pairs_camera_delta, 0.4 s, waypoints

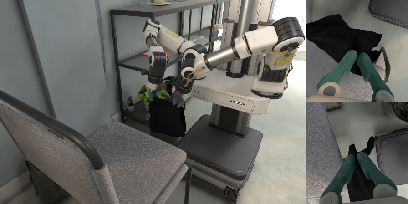R -2 -21 1017, -13 81 57, 55 -41 72, 2. L 108 7 939, -15 67 72, 80 51 -32, 2. Camera 1075, -2 -87 -49

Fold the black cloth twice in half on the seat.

R: position x=+4 y=+32 z=+21 rotation rx=+0.1 ry=+1.8 rz=+0.8 grip=-2 | L: position x=+2 y=+33 z=+20 rotation rx=-0.2 ry=+1.3 rz=+1.1 grip=-2
